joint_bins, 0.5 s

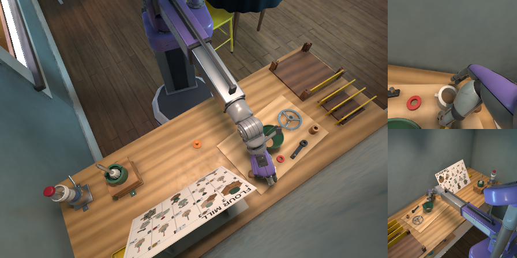R joints -12 85 236 6 -44 22, 868 221 52, 3 34 -94, 99 -10 0, 76, tips 15 1 122, 23 92 122, 6 93 123, -8 31 78, -18 33 70. Torso joints 642. Base. Camera 980 -56 843, -42 4 -91, 25 97 -8

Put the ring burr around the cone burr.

128 126 129 128 130 128 190 128 132 128 128 125 129 128 126 128 128 128 128 128 128 128 128 128 128 128
